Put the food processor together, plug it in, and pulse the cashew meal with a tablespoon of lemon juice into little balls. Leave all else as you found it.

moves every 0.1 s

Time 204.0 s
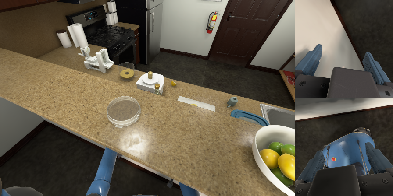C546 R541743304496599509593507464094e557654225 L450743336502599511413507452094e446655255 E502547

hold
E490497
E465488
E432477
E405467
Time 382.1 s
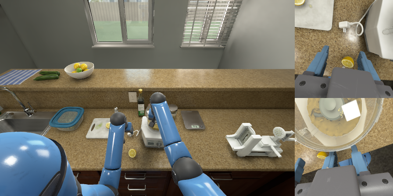C538 R515652378504599515598499479034e533613294 L466669378503593537600500491066e458656288 E525538

hold
hold
hold
hold
hold
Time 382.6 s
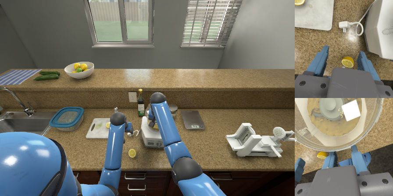C538 R515652378504599515598499479034e533613294 L466669378503593537600500491066e458656288 E525538

hold
hold
hold
hold
hold
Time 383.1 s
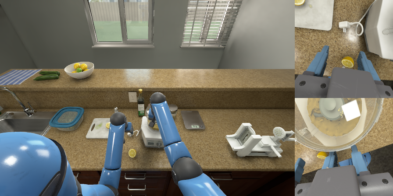C538 R515652378504599515598499479034e533613294 L466669378503593537600500491066e458656288 E525538

hold
hold
hold
hold
hold
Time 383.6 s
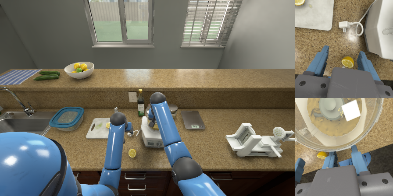C538 R515652378504599515598499479034e533613294 L466669378503593537600500491066e458656288 E525538

hold
hold
hold
hold
hold
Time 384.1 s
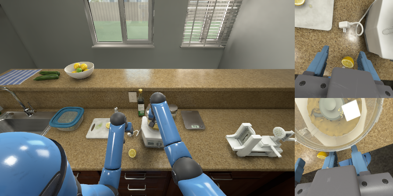C538 R515652378504599515598499479034e533613294 L466669378503593537600500491066e458656288 E525538

hold
hold
hold
hold
hold
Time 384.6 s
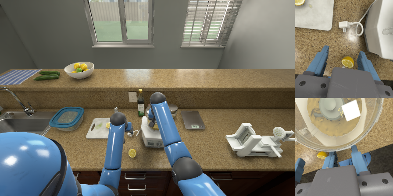C538 R515652378504599515598499479034e533613294 L466669378503593537600500491066e458656288 E525538

hold
hold
hold
hold
hold
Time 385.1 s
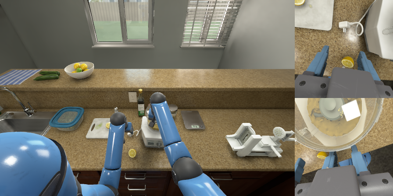C538 R515652378504599515598499479034e533613294 L466669378503593537600500491066e458656288 E525538

hold
R497494505
R499497503502500500500
R500499500500500500516
R501499501
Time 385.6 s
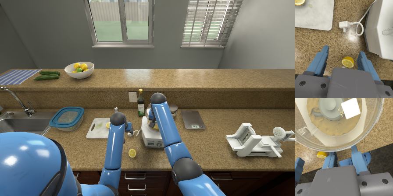C538 R516653377504599514598499480034e533614294 L466670378503593537600500491066e458656288 E525538

hold
hold
hold
R500500502
hold
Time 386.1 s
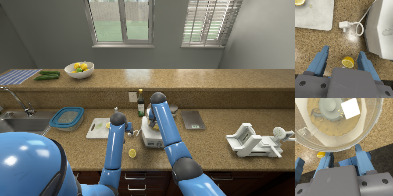C538 R516652378504599515598499480049e533613294 L466670378503593537600500491066e458656288 E525538

hold
R500500500
R499497491
R498494481501500500500
R502496474503498500500
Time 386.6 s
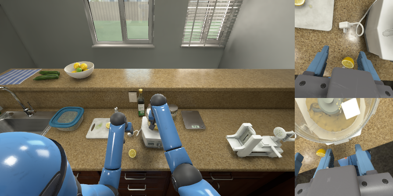C538 R516651372504599517598499480050e533618290 L466670378503593537600500491066e458656287 E525538

R508500470506496501500
R519508468510494501500
R528513466512492501500
R532514464511492501500
R533514463508493500500
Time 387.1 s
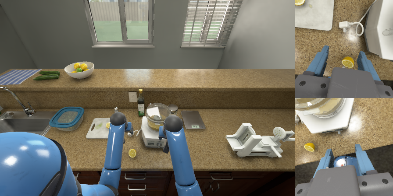C538 R528656354499593536600504493050e542642269 L466670378503593537600500491066e458656288 E525538

R534515464506495498500
R534515465505497498500
R534514465505498498500
R534514464505499498500
R533512464505500499500
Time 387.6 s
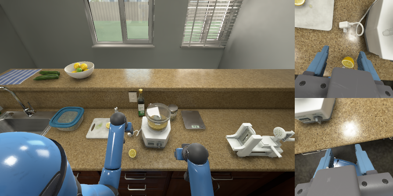C538 R547664334500589545600501498050e551655243 L466670378503593537600500491066e458656288 E525538

R530510466505500499500
R523507472504500499500
R516505480502501499500
R508503489501501499500
hold
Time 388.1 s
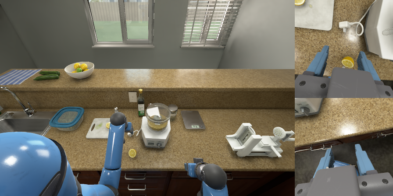C538 R556667322501586550600500497050e554659226 L466670378503593537600500491066e458656288 E525538

hold
hold
hold
hold
B500503501
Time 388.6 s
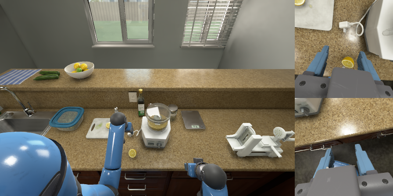C538 R556667322501586550600500497050e554659225 L466670378503593537600500491066e458656288 E525538

R500499500 B502512503
B504525507
B507537511
B508546513
B509551514
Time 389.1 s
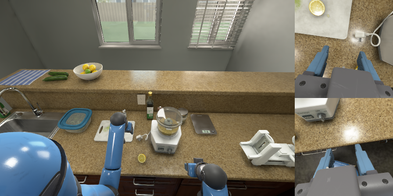C538 R556666322501586550600500497050e556659224 L466670378503593537600500491066e460656286 E525538

B509553515
B508550515
B507543513
B506533510
B504522506
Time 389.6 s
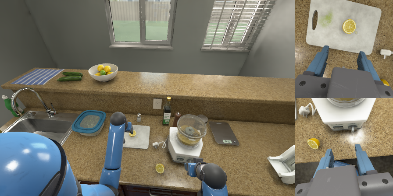C538 R557666322502587550600499497050e556658224 L467670378504593537600499491066e461656286 E525538

B502510503
hold
hold
hold
hold
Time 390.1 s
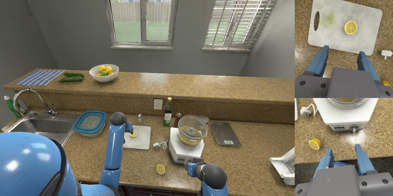C538 R556666323501586550600500497050e553659226 L466669379503593537600500491066e457656288 E525538

hold
hold
hold
hold
hold
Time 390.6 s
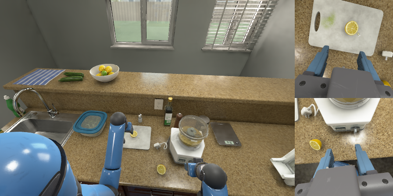C538 R557666322502587550600500497050e554659225 L466670378503593537600500491066e458656288 E525538

R501500499
R500504500e500505500 L500504500e500505500
R499512500e500513500 L499513500e500513500
R499519500e500519500 L499520500e500519500
R500522501e500521499 L500522501e500521500
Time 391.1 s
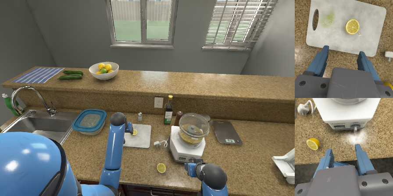C538 R557667322502587550600500497050e554657225 L466670378503593537600500491066e458655287 E525538

R500520500e500520500 L500520500e500520500
R500514499e500516501 L500513499e500516501
hold
R500500500 L500500500
hold
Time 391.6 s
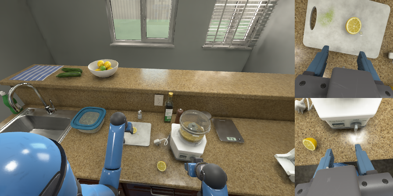C538 R556666322502586550600500497050e554659226 L466670378503593537600500491066e458656288 E525538

hold
hold
L512504499497502498497
L524509498494505495500
L536514497492508493500
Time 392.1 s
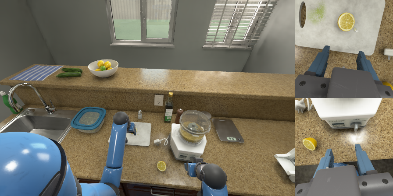C538 R556667322502586550600500497050e554659225 L473673378510595531599494486063e459655289 E525538

L546517496490510491497
L551517496487510489500
L552516498486509489497
L550514503484507489500
L544512507482505489500
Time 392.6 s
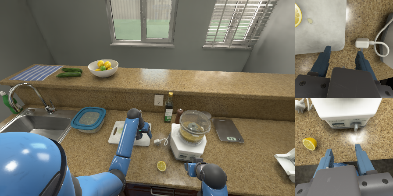C538 R556667322502586550600500497050e554659226 L501682377531595501592470476057e464651300 E525538

L532508508481501488500
L521506506481498487500
L512503503482497486500
L507500499484496486500
L505498498487496488500
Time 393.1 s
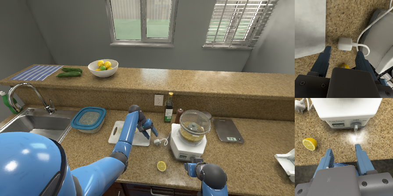C538 R556667322502587550600500497050e554659225 L511684378553580473582443494057e466642315 E525538

L504497498490498491500
L502498499494499495500
hold
hold
hold
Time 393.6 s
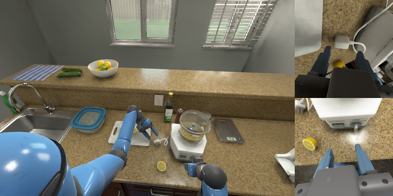C538 R556667322502587550600500497050e554659225 L511684378559574468578438500057e464640318 E525538

L504508497500501500497
L509517496499502500500
L510517496499502501500
L508514497
L508511496
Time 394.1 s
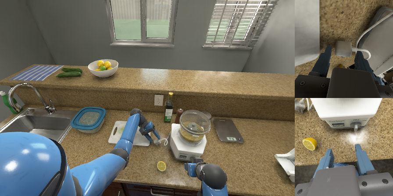C538 R556667322502587550600500497050e554659225 L516691376557574465579439499054e466640318 E525538

L507509495500500500500
L503505497
hold
hold
L500500500500500500496
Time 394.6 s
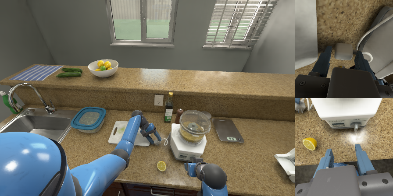C538 R556667322502587550600500497050e554659225 L517693375557574465579438499054e467640318 E525538

hold
hold
L500499500500500500496
L500499500500500500496
L500500500500500500496
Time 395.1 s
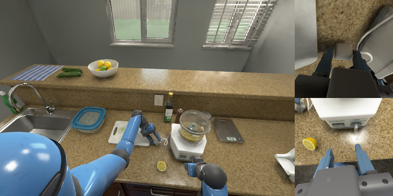C538 R556667322502587550600500497050e554659225 L517693375557574465579438499043e467640318 E525538

L500500500500500500496
L500499500500500500496
L500499500500500500496
L500500500500500500496
hold
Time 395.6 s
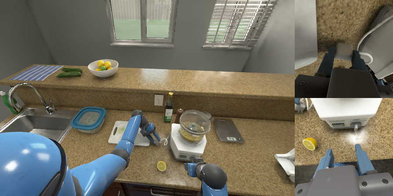C538 R556667322502587550600500497050e554659225 L517693375557574465579438499040e467640318 E525538

L500500500500500500496
hold
hold
hold
hold
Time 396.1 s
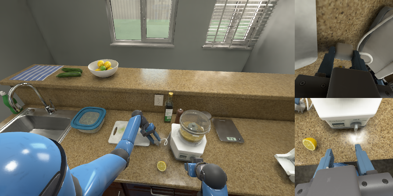C538 R556667322502587550600500497050e554659225 L517693375557574465579438499039e467640318 E525538

hold
hold
hold
hold
hold
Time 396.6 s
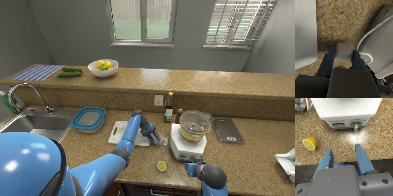C538 R556667322502587550600500497050e554659225 L517693375557574465579438499039e467640318 E525538

hold
L496493498504497502500
L491487494508494505500
L489485490510492507500
L490487489512491508500
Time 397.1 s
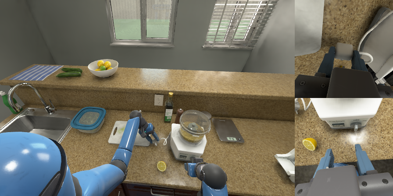C538 R556667322502587550600500497050e554659225 L513688373553582481584446499039e465647308 E525538

L490492489513491509500
L491496489513491509500
L491498490513490509500
L490498490513490509500
L490497490513490509500
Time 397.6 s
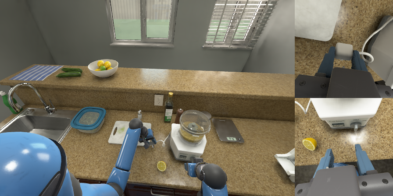C538 R556667322501587550600500497050e554659225 L508686367538592513592461504039e463655288 E525538

L490497489513490509500
L489498489513490510500
L489500490513490510500
L489502491513490509500
L489504491513490509500
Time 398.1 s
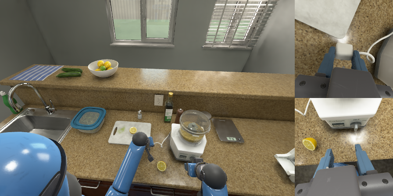C538 R556667322502587550600500497050e554659225 L502686362516589542596476515039e459659271 E525538

L489505491513490509500
L489505491514490509500
L489506490514490510500
L489505490513490510500
L489505490513490509500
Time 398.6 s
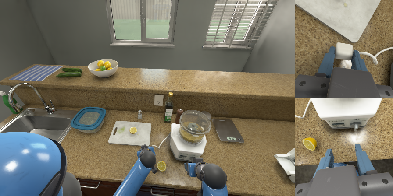C538 R556667322502587550600500497050e554659225 L496689357490576565595487529039e452659259 E525538

L489506491513490509500
L491508492511492508500
L493509494508494506500
L494511494507494505500
L496511495506495504500
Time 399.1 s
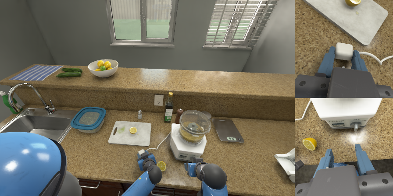C538 R556667322502587550600500497050e554659225 L492694353472560575591492540039e448658256 E525538

L497506497
L499502499500499501500
hold
hold
L499499499500500500500
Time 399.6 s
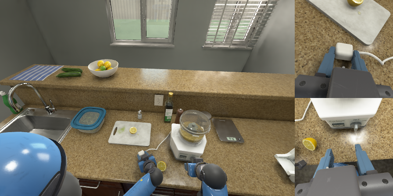C538 R556667322502587550600500497050e554659225 L492696353470559575591493541039e448658257 E525538

hold
hold
L500501500
L500502500500500500517
hold
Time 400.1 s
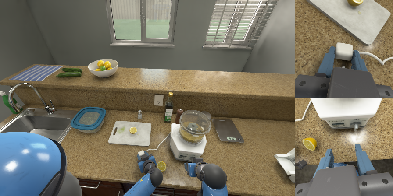C538 R556667322502587550600500497050e554659225 L491696353470559575591493541039e448658257 E525538

hold
hold
hold
hold
hold
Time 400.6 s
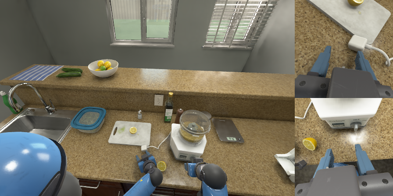C538 R556667322502586550600500497050e554659225 L491696353470559575591493541056e448658257 E525538

hold
L500498499
L501489497
L502479494
L503474492
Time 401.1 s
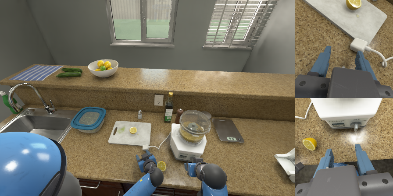C538 R556667322502587550600500497050e554659225 L492690351471559575591493541056e447658256 E525538

L501473491499498498500
L495479493497493493500
L490486495495489487500
L487491496494486484500
L486495496494485483500
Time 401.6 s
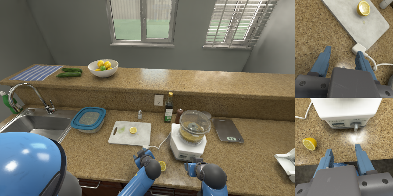C538 R556667322502586550600500497050e554659225 L488681348471571565579479558056e448658256 E525538

L487496497494485482500
L488496497493484482500
L490496498492484483500
L492497499492484484500
L493498501492484484500
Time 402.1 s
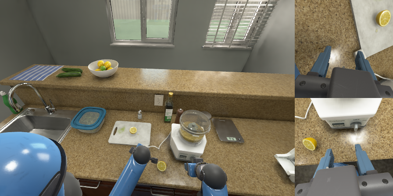C538 R556667322502586550600500497050e554659225 L482679347481587546548467582056e452659258 E525538

L494500503492484484500
L496502505491484484500
L496504507490484485500
L497505508490485485500
L498506508491485483500
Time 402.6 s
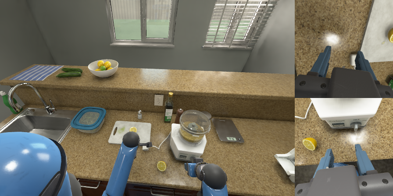C538 R556667322502586550600500497050e554659225 L480681350499597525511475596056e457659266 E525538

L499507507491486482500
L500506505492487481500
L501503503494488480500
L502501501495489480500
L504498499496489479500
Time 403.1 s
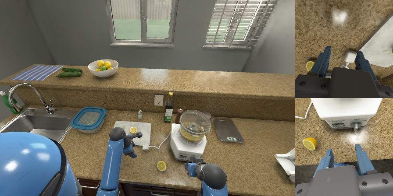C538 R556667322502587550600500497050e554659225 L480683352531594516480490598056e457659269 E525538

L505496499497489479500
L504495499498491482500
L503496499499493487500
L501498500500496493500
L501499500
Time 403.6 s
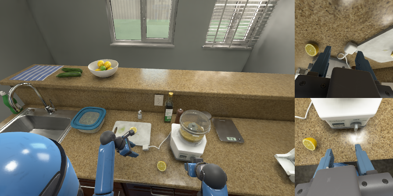C538 R556667322502586550600500497050e554659225 L482681352551584519466500594056e456659266 E525538

hold
hold
L505504507500505497491
L510508513500511495500
L512510518501514494500
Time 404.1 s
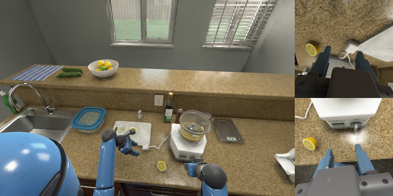C538 R556666322502586550600500497050e554659226 L485684356557581513477501597050e456659270 E525538

L514511520501515493500
L514511520501515492500
L514511519502515492500
L513511514502511494500
L512510509501507497500
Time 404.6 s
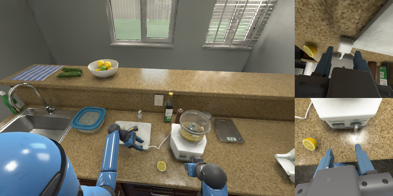C538 R556667322502587550600500497050e554659225 L493690365569572498502500600047e455656286 E525538

L511510504500504499500
L510510501
L509509498
L508508496
L505505494
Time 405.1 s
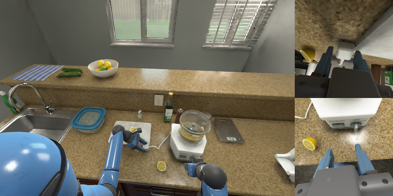C538 R556667322502587550600500497050e554659225 L498695365569572496505500600047e456656287 E525538

L501502491
L499500490
L499501491
L500505494500500499500
L500506498
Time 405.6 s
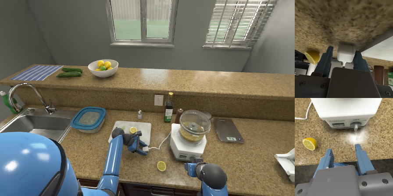C538 R556667322502586550600500497050e554659226 L498697361570572497505500600047e456657283 E525538

L500504500
hold
hold
L500500499500500500460
L500500499500500500460
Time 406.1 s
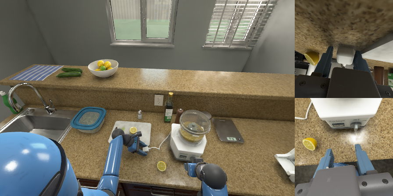C538 R556667322502587550600500497050e554659225 L498698361570572497504500600047e456657283 E525538

L500500500500500500460
hold
L500500500500500500462
hold
hold
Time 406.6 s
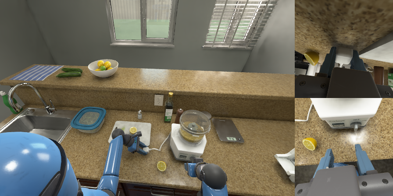C538 R556667322502587550600500497050e554659225 L498698361570572497504500600035e456657283 E525538

hold
hold
hold
L501489500501501501500
L503477501502502502500
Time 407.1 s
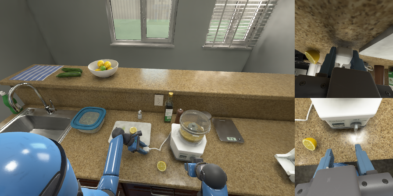C538 R556667322502587550600500497050e554659225 L498695361569572497505499600035e456657282 E525538

L504471501502502502500
L504470502503502502500
L505470504504503503500
L505470505506504505500
L506472509511507509500
